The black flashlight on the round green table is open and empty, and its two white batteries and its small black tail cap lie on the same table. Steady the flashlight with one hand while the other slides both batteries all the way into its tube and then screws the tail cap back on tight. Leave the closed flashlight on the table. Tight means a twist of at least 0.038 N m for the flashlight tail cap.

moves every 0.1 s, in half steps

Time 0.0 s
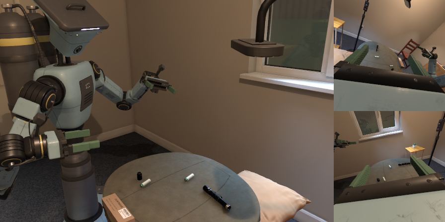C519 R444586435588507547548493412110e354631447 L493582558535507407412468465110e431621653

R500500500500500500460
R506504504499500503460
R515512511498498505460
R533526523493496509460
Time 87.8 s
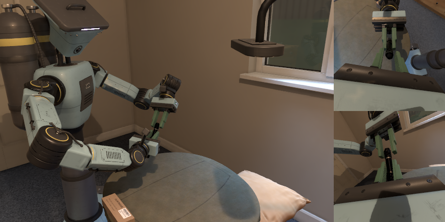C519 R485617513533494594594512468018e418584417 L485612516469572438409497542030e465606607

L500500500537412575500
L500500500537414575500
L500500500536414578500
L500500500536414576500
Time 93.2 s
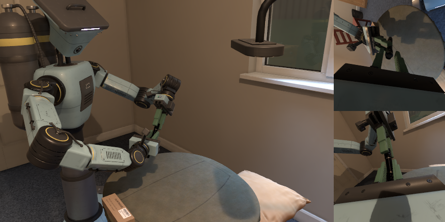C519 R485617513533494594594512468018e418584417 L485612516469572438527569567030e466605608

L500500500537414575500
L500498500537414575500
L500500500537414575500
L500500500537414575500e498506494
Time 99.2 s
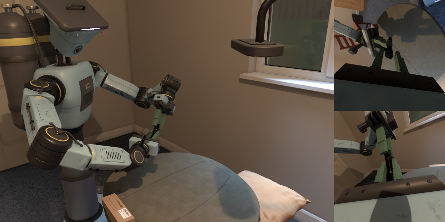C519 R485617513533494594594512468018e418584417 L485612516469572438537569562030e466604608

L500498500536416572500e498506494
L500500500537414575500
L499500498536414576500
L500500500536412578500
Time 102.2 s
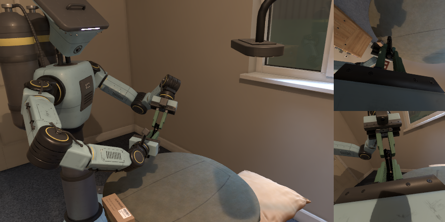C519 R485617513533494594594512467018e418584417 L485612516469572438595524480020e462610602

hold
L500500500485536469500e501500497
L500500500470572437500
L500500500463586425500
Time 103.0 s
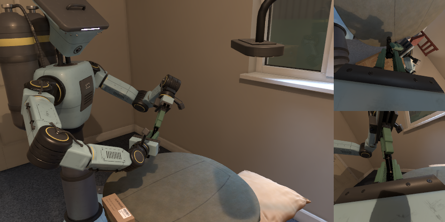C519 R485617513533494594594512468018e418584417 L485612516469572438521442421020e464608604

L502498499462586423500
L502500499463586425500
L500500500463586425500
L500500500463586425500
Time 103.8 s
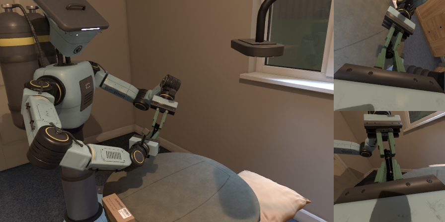C519 R485617513533494594594512468018e418584417 L485612516469572438405476520020e465607606

L500500500464586422500
L501500502462586423500
L500500500463586425500
L502500499463586425500e500500500
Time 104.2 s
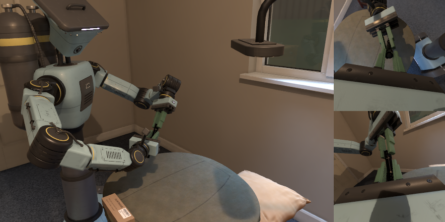C519 R485617513533494594594512468018e418584417 L485612516468572438440535572020e466605607

L502500499462586423500
L500500500462586423500
L500498500463584425500
L500500500462586423500
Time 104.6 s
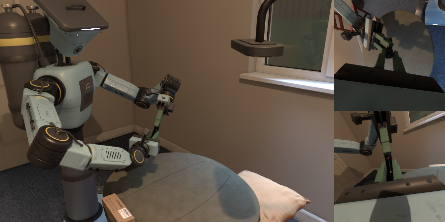C519 R485617513533494594594512468018e418584417 L485612516469572438520568570020e466605607

L500500500464580428510
L500500500477552455500
hold
L502500499498502496500
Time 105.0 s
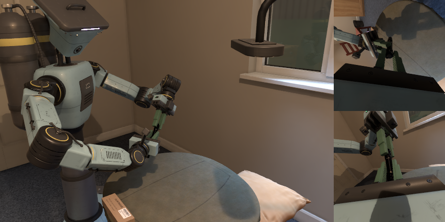C519 R485617513533494594594512467018e418584417 L485612516469572438557566548020e466604608

hold
L500500500
L500500500502494506500
L500500500515464533500e496506495
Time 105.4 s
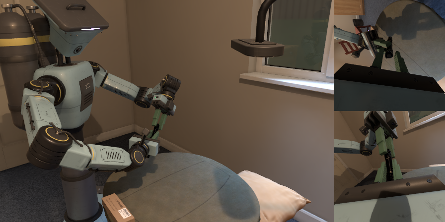C519 R485617513533494594594512468018e418584417 L485612516469572438552567552030e466604608

L500500500529432560500
L500500500534418573500
L498500501536414576500
L498500501536414578500
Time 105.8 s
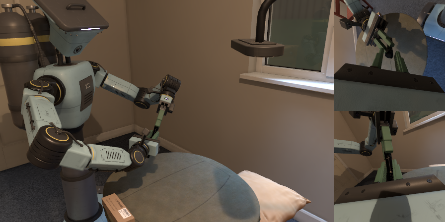C519 R485617513533494594594512468018e418584417 L485612516469572438475557578030e466605607

L500500500537414575500e497506493
L500500500537414575500
L499500498537414575500
L500500500537414575500
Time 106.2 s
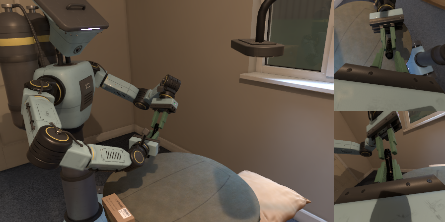C519 R485617513533494594594512468018e418584417 L485612516469572438413504549030e465606606

L500500500537414575500
L500500500537414575500
L500500500537412575500e495508493
L500500500537412575500
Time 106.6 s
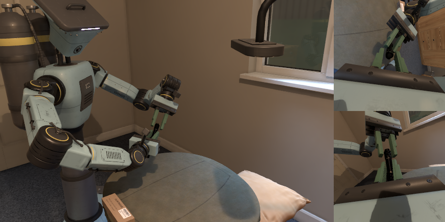C519 R485617513533494594594512468018e418584417 L485612516469572438416449483030e465607606

L500500500536414576500
L500500500536414576500
L500500500537414575500
L500500500537414575500
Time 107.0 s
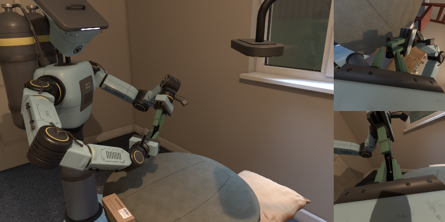C519 R485617513533494594594512468018e418584417 L485612516469572438481431430030e464608605

L500500500535420570496e496508491
L500500500523450545500
L500500500509480518500
L500500500502496504496
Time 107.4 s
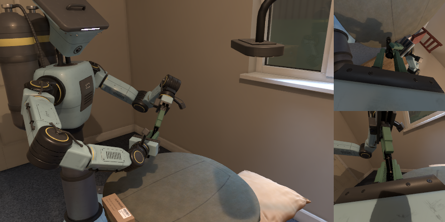C519 R485617513533494594594512468018e418584417 L485612516469572438522442421022e464608604

hold
L500500500499502498496
hold
L500500500500500500500
hold
L500500500500500500496
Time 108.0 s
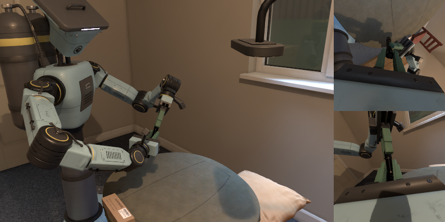C519 R485617513533494594594512468018e418584417 L485612516469572438522442422020e464608604

hold
hold
L500500500485534469500
L500500500470570437500
L500500500463586425500
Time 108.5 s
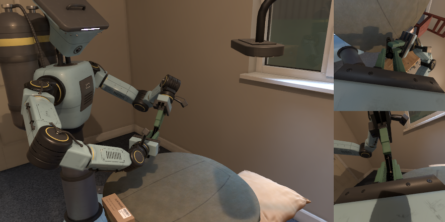C519 R485617513533494594594512468018e418584417 L485612516469572438478431431020e464608604

L500500500463588425500
L500500500463586425500
L500500500463586425500e499500503
L500500500463586425500
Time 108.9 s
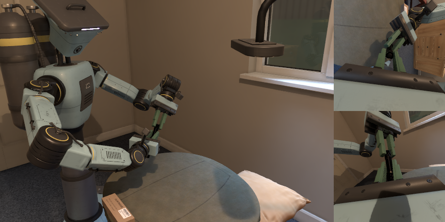C519 R485617513533494594594512468018e418584417 L485612516469572438414451486020e465607605

L500500500463586425500
L500500500463586425500
L500500500463586425500
L500500500462586423500
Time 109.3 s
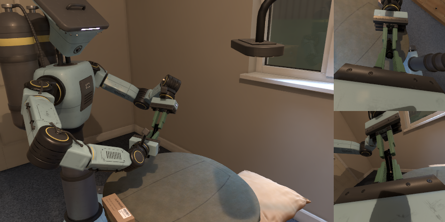C519 R485617513533494594594512468018e418584417 L485612516468572438414507551020e465606606

L500500500462586423500
L500500500463586425500e500502500
L500500500463586425500
L500500500462586423500
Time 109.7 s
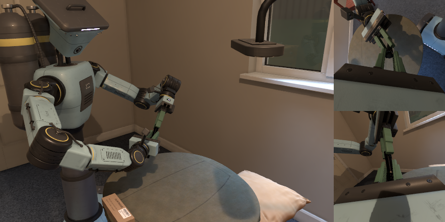C519 R485617513533494594594512468018e418584417 L485612516469572438478558578021e466605607

L500498500462586423500
L500498500462588423500
L500500500464580428500
L500500500477550455500
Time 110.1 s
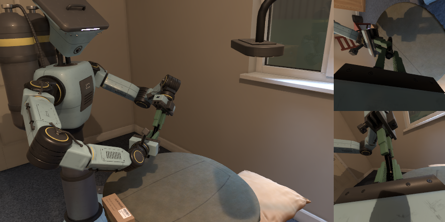C519 R485617513534494594594512467018e418584417 L485612516469572438553567551021e466604608

hold
hold
hold
L500500500500502500519
hold
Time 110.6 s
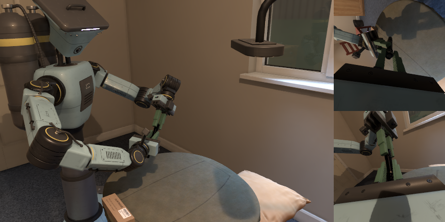C519 R485617513534494594594512467018e418584417 L485612516469572438557566548023e466604608

hold
hold
L502496504
L504490509
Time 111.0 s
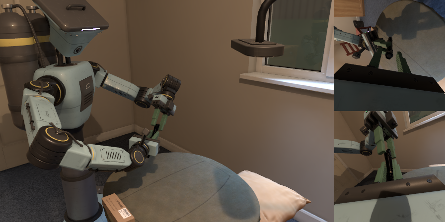C519 R485617513533494594594512468018e418584417 L485612516468572438557566548039e466604608

L508480520
L512470534
L510468552e500492532
L505474569e495500545
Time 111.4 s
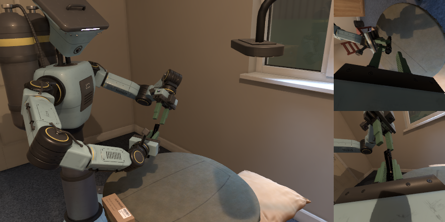C519 R485617513533494594594512468018e418584417 L487606523469572438557566548039e467602613

R503502497497502503500 L500482580
R511504491494506507500 L496488586
R524510479487514512500 L494492574500500500500
R539518464480524521500 L493496552
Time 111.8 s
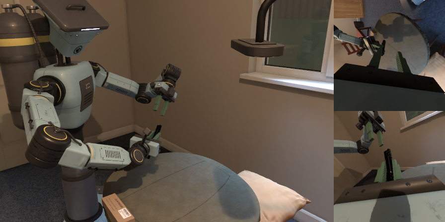C519 R488618511538500592591515462018e417583416 L487604540469572438557566548039e464603625

R549524452476532527500 L497498529
R556528447475536530500e494466492 L498500512
R559528443476540531500 L499500503
R560528441476542531500
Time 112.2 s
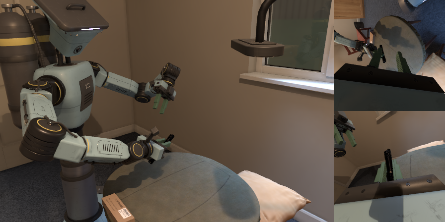C519 R499623500558525578574524437018e416576414 L486603544469572438557566548039e463603628

R557528440477544529500
R556524440478546526500
R553526439480548525500e503534507
R554524437484550524500e516526513
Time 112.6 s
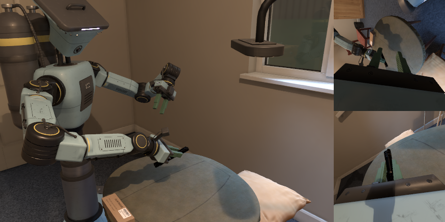C519 R511629487572549550543525413018e416580415 L486603544469572438557566548039e463603628

R556522436485552521500e527522519
R552522438486552519500e536518524
R551522440487554516500e542516528
R551520440488554513500e549514534
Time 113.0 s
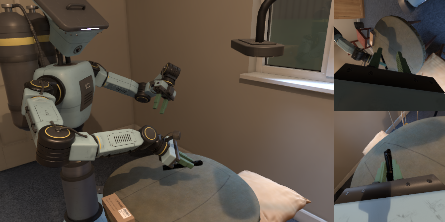C519 R522634473576563515504519402018e423584420 L486603544469572438557566548039e463603628

R549520441488554513500e553510539
R547518440489554511500e558504546
R547518440489556511500e557502550
R547518440490556508500
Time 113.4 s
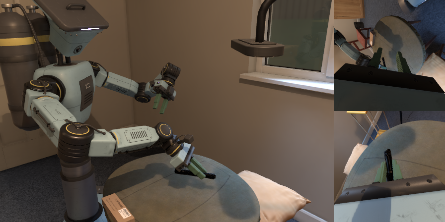C519 R532638460569569480463510408018e434586429 L486603544469572438557566548039e463602628

R546520442490556506500
R544518443489556505500
R538520450491550504500
R532526461493540503500
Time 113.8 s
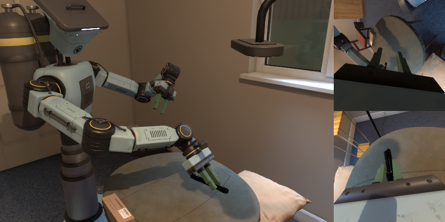C519 R541642448552570451430502429018e446588444 L486603544469572438557566548039e463603628

R522534474494528500500
R510542487496514500500
R503540497498506501500e508510529
R500530500e504504516
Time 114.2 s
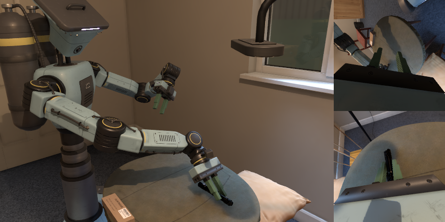C519 R544650444544568442420499439018e451592455 L486603544469572438557566548039e463603628

R501518502
R501512502
R502506499500498500523
R500502500
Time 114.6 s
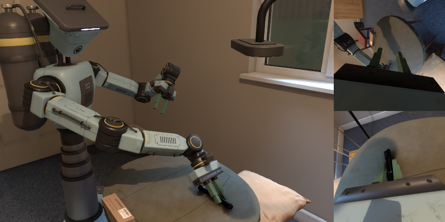C519 R544653445544569442421500439025e452592456 L486603544469572438557566548039e463603628

hold
hold
hold
hold
R499492503
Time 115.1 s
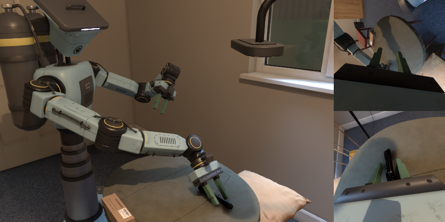C519 R544653445544568442421499439041e451592456 L486603544469572438557566548039e463603628

R496482506
R490466513
R484452519
R477438529
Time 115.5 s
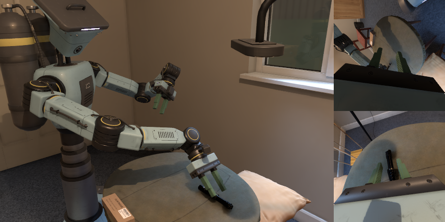C519 R541645448544568442421500439041e450589452 L486603544469572438557566548039e463603628

R471430536
R470428538
R471436536
R479452528
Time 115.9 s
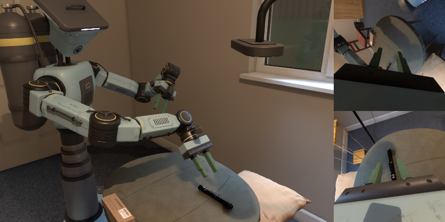C519 R535631456545568442421500439041e449583446 L486603544469572438557566548039e463603628

R486468519
R495486509
R499496503
hold
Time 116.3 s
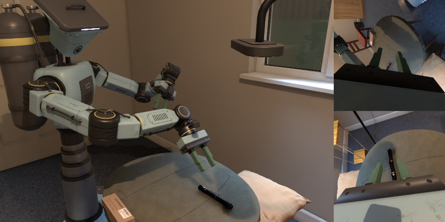C519 R534628458544568442421500439041e449582446 L486603544469572438557566548039e463603628

hold
hold
hold
hold
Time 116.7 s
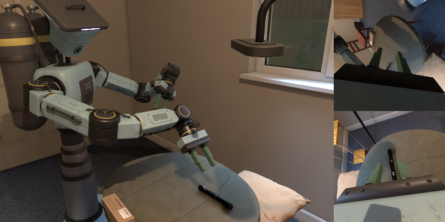C519 R534628458544568442421500439041e449582446 L486603544469572438557566548039e463603628

hold
hold
hold
hold
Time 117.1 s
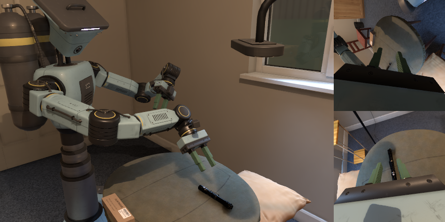C519 R534628458544568442421500439041e449582446 L486603544469572438557566548039e463603628

done
